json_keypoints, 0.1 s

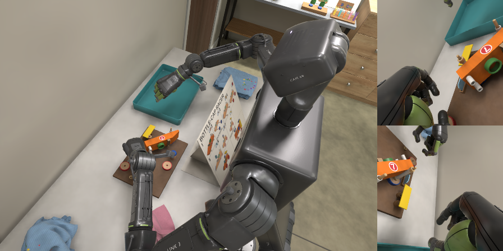R 481 -234 176, 41 -1 -91, 31 94 13, 13, tips 15 27 124, 15 67 125, 6 43 74, -10 40 66, -21 39 60. L 448 37 107, 20 -9 -98, -68 71 -20, 15, tips 17 -26 107, 17 -68 107, 6 -44 74, -10 -40 66, -22 -39 59. Base. Camera 132 454 963, 17 -60 -78, -91 -40 11
{"right": {"points": [431.6, -232.1, 285.4, 475.7, -249.3, 173.9, 486.0, -218.1, 178.1], "thumb": [15.3, 26.9, 124.2], "index": [15.4, 67.0, 125.4], "middle": [6.1, 43.1, 74.3], "ring": [-9.7, 40.4, 65.9], "little": [-21.0, 39.2, 59.6]}, "left": {"points": [423.8, 47.4, 224.3, 435.6, 49.4, 103.6, 459.6, 24.5, 110.7], "thumb": [17.4, -25.6, 106.5], "index": [17.1, -68.1, 107.4], "middle": [5.8, -43.8, 73.8], "ring": [-9.9, -40.2, 65.9], "little": [-21.5, -39.0, 59.1]}, "base": [0.0, 0.0, 0.000]}

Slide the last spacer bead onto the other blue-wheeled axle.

{"right": {"points": [431.7, -232.1, 285.3, 475.8, -249.4, 173.7, 486.1, -218.0, 177.9], "thumb": [15.5, 27.0, 124.2], "index": [14.5, 66.4, 125.9], "middle": [5.7, 43.4, 73.8], "little": [-20.7, 39.3, 59.7]}, "left": {"points": [431.0, 64.5, 214.4, 438.4, 71.1, 93.5, 458.8, 42.3, 98.4], "thumb": [17.3, -25.2, 106.5], "index": [17.1, -68.0, 107.3], "middle": [5.7, -43.9, 73.9], "ring": [-10.0, -40.2, 65.5], "little": [-21.3, -39.0, 59.1]}}
